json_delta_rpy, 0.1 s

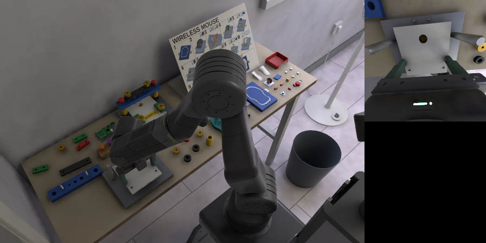R 375 220 61, 0 0 -100, 1 -100 0, 105. Base. Camera -125 396 945, 51 -38 -77, -62 -79 -2

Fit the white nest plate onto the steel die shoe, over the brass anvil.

{"arm": {"position": {"x": -0.2, "y": -0.3, "z": -2.7}, "grip": 0.86}}
